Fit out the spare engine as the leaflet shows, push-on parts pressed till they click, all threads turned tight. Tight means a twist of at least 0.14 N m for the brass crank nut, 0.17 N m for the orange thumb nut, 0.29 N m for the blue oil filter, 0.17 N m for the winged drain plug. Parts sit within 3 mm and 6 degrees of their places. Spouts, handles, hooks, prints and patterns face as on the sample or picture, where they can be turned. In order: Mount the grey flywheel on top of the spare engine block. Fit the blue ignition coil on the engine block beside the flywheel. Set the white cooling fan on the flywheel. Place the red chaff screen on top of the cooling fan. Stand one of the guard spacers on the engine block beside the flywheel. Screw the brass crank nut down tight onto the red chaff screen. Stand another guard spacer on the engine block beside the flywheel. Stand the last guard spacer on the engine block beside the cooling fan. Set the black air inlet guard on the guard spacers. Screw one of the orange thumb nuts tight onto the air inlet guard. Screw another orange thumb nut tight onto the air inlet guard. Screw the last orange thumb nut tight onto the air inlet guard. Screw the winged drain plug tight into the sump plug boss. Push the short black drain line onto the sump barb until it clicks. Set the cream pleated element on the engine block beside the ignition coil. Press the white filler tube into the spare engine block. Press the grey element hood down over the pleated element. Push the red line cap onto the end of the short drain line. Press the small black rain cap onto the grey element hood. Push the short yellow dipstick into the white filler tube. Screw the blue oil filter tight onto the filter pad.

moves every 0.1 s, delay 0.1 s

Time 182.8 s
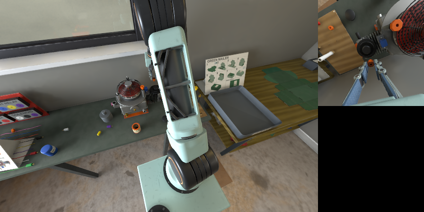C552 R487623409497598518401500486022e499514319

R451481501500490500500
R450481501501490500500
R450482500501490501500
R451481500501490501500
R455483501501491501500
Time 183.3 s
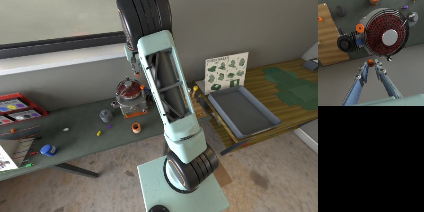C552 R460612410493598518406500467022e491517318

R463494501500493500500
R473504501500495500500
R486510500500497501500
R496509500
hold
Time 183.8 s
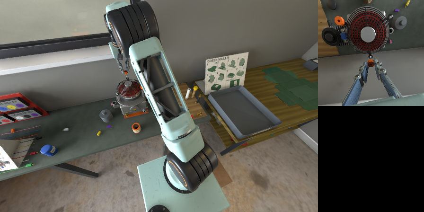C552 R443610410491598518410500456022e486522320

R501502500
R500501500
hold
hold
hold
hold
